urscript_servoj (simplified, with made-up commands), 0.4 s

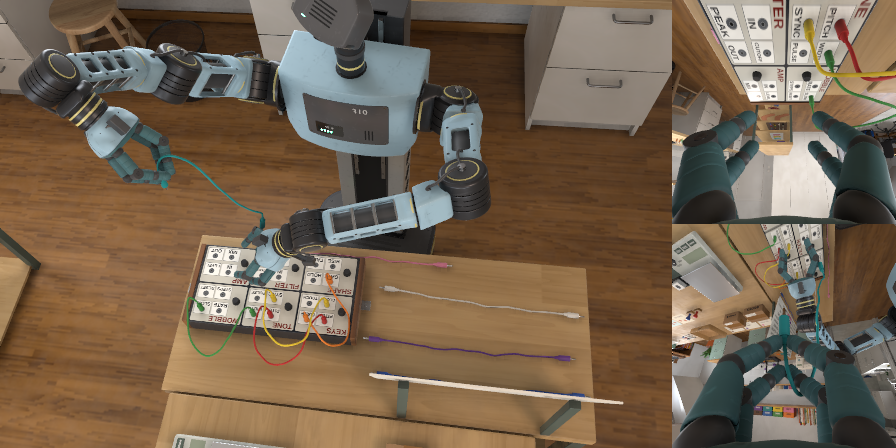R joints 141 20 -120 18 162 -115 -145, 499 -206 530, 15 65 -74, -98 22 -1, 1, tips 19 -8 131, 19 10 131, -19 6 130, -19 -5 131. L joints 113 17 -106 90 -54 42 68, 483 -124 185, 9 -66 -74, 99 13 0, 58, tips 19 37 131, 19 -37 132, -19 -36 131, -19 36 131. Torso joints 646. Base. Camera 965 296 1383, -45 -19 -87, -26 96 -8
right: servoj([2.4631, 0.3439, -2.0896, 0.3175, 2.8227, -2.0113, -2.5296])
right: rq_move(252)
right: set_thumb([0.019, -0.008, 0.131])
right: set_index([0.019, 0.010, 0.131])
right: set_middle([-0.019, 0.006, 0.130])
right: set_ring([-0.019, -0.005, 0.131])
left: servoj([1.9648, 0.3054, -1.8421, 1.5673, -0.9401, 0.7322, 1.1840])
left: rq_move(123)
left: set_thumb([0.019, 0.037, 0.131])
left: set_index([0.019, -0.037, 0.132])
left: set_middle([-0.019, -0.036, 0.131])
left: set_ring([-0.019, 0.036, 0.131])
set_torso([0.646])
set_base([0.000, 0.000, 0.0000])

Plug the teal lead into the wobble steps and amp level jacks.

right: servoj([2.4696, 0.3432, -2.1225, 0.3227, 2.8498, -2.0056, -2.5324])
right: rq_move(255)
right: set_thumb([0.019, 0.001, 0.127])
right: set_index([0.019, -0.004, 0.125])
right: set_middle([-0.019, -0.004, 0.125])
right: set_ring([-0.019, 0.006, 0.125])
left: servoj([1.9656, 0.3144, -1.8385, 1.5710, -0.9359, 0.7404, 1.1783])
left: rq_move(125)
left: set_thumb([0.019, 0.036, 0.131])
left: set_index([0.019, -0.037, 0.131])
left: set_middle([-0.019, -0.037, 0.132])
left: set_ring([-0.019, 0.035, 0.132])
